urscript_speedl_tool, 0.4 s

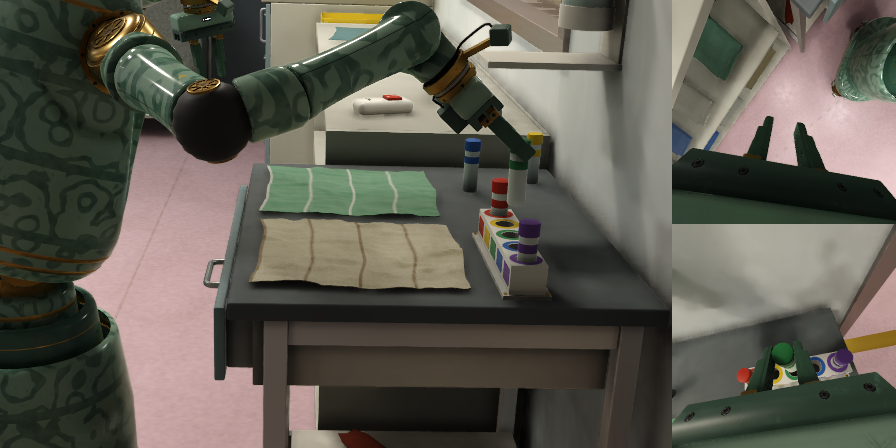R 254 311 1269, 74 67 3, 4 1 -100, 26. L -232 337 1914, 15 99 8, -87 17 -47, 30. Base. Camera 1258, 1 32 95, 100 -3 0

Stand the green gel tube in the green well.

speedl(in_tool([-0.053, 0.001, 0.050, 0.00, 0.00, 0.00]), a=5) # right
rq_move(202) # right
speedl(in_tool([0.000, 0.000, 0.000, 0.00, 0.00, 0.00]), a=5) # left
rq_move(185) # left
set_base([0.000, 0.000, 0.000])
